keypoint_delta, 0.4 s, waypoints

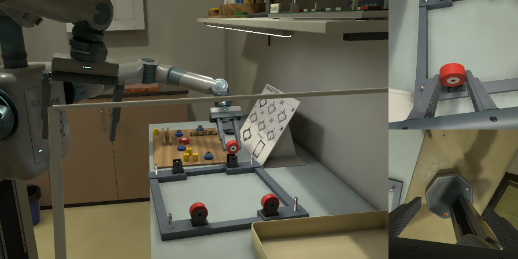R -256 239 779, -20 98 3, -91 -18 -36, 128. L 132 493 1376, 13 77 -63, -98 0 -20, 49. Base. Camera 594, -1 29 96, 100 3 0

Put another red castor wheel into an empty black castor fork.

R500500499 L501512495509500504490500500 B500500500
